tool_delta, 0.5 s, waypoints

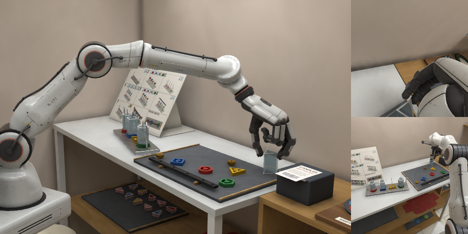R 306 470 1463, 3 100 -1, 94 -3 -34, 43, tips 22 34 177, 34 98 178, 9 99 178, -14 57 94, -31 55 85. Base. Camera 1350, 0 24 97, 100 0 0

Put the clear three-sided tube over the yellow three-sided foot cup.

R500500503500500500481t500509500i500488500m500490500r500501499l500500500 B500500500
